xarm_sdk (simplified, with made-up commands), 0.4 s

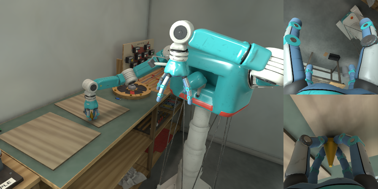R 530 -443 879, 0 0 -100, -60 80 0, 21, tips 0 -17 122, 17 0 122, 0 17 122, -17 0 122. L 485 124 1242, 0 0 -100, 0 -100 0, 126, tips 0 73 123, 73 0 123, 0 -73 123, -73 0 123. Base. Camera 986 507 1504, -62 -68 -40, -76 65 7
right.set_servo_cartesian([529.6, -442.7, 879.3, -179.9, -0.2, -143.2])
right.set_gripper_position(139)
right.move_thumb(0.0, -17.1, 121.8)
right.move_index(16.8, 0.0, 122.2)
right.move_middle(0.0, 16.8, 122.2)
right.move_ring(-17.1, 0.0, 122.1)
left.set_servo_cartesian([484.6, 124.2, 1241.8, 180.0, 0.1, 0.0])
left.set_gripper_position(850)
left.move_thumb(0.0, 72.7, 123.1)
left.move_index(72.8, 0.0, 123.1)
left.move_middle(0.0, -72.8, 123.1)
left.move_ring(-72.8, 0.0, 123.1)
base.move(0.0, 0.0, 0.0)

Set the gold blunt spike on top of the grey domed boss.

right.set_servo_cartesian([488.8, -463.4, 921.6, -179.7, -0.2, -129.6])
right.set_gripper_position(41)
right.move_thumb(0.0, -5.9, 116.2)
right.move_index(0.0, 0.0, 113.5)
right.move_middle(0.0, -0.4, 112.7)
right.move_ring(0.5, 0.0, 112.5)
left.set_servo_cartesian([484.6, 124.2, 1241.9, 180.0, 0.0, 0.0])
base.move(0.2, -0.1, 0.0)
